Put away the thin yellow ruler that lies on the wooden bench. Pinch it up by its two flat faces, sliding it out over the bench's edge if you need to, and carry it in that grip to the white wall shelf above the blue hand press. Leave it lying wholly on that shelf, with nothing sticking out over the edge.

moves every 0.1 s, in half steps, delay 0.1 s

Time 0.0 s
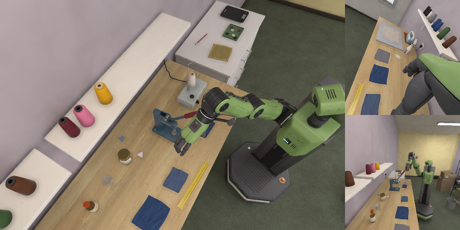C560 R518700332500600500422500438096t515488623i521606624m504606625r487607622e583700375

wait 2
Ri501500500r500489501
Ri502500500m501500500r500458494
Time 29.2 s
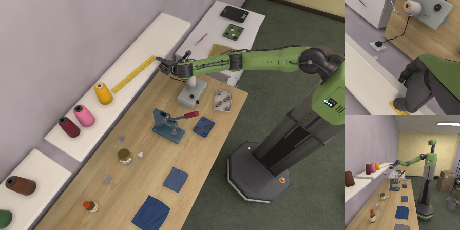C560 R480712453421503561521595521031t515523624i523569625m506569625r490540566e575703442

Rt501503500
hold
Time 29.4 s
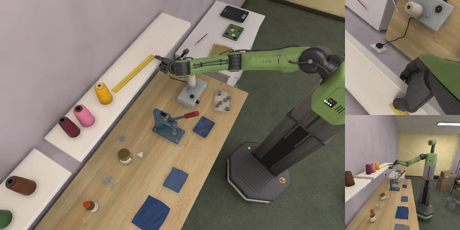C560 R479712455422506562523595521031t515523624i523569625m506569625r490540566e574702441

Rt500504500
R502500499t500498500i500505500m500505500
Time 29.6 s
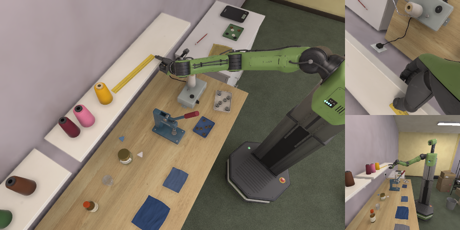C560 R480712455422505562523595521030t515523625i523569625m506569625r490540566e574702441

R517500488500504500500t500488500i500513500m500514500
R537496477500506500500t500477499i500520500m500521500
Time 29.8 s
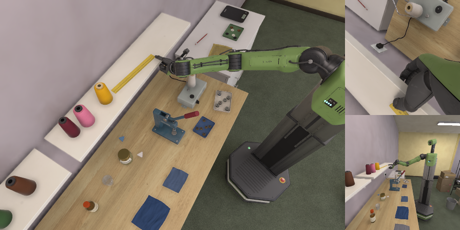C560 R480712455422505563523595521035t515522625i523572625m506572625r490540566e574702441

R556492465500508500500t500473499i500524500m500524500
R569490459500510500500t500476498i500524499m500524500
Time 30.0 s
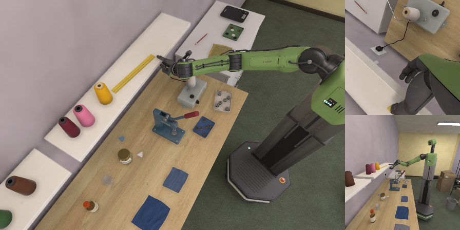C560 R484712452424505565524595520065t515507625i523586625m506587625r490540566e575703442

R570492458500508500500
R565492462500506500500
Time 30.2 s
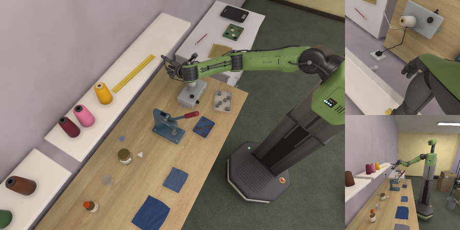C560 R492711447426505567525595519096t515491624i523604625m506602625r490540566e577704443

R553494470501504502500
R539496479
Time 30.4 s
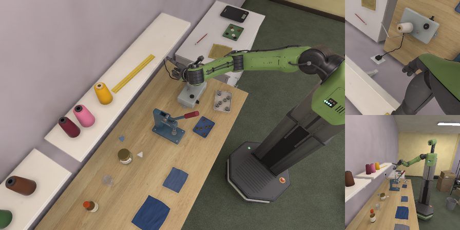C560 R498710444427505568525595519096t515488623i523606624m506606625r490540566e578705444

R522498489
hold
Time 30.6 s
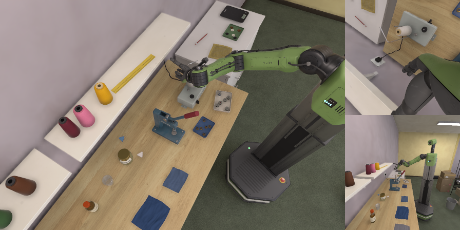C560 R502710442427504569524595519096t515488623i523606624m506606625r490540566e579706445

hold
R500500500
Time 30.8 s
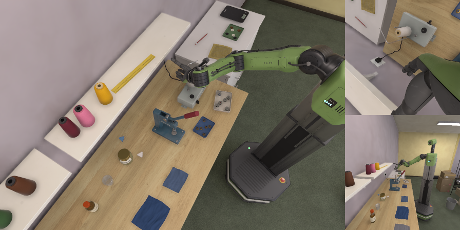C560 R502710442427505569524595519096t515488623i523606624m506606625r490540566e580706445

hold
hold
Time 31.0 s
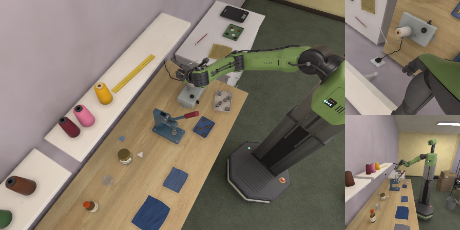C560 R502710442428505569524595519096t515488623i523606624m506606625r490540566e580706445

hold
hold
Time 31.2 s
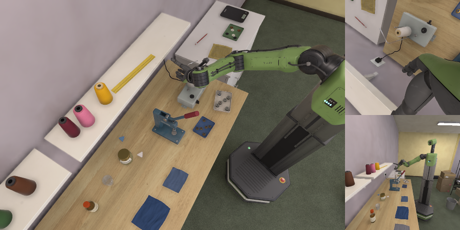C560 R502710442428505569524595519096t515488623i523606624m506606625r490540566e580706445

hold
hold
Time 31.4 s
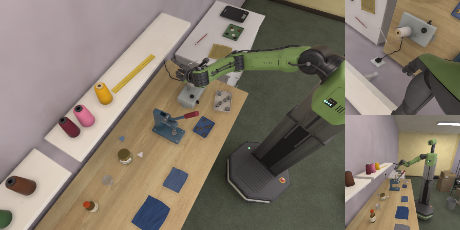C560 R502710442428505569524595519096t515488623i523606624m506606625r490540566e580706445

done
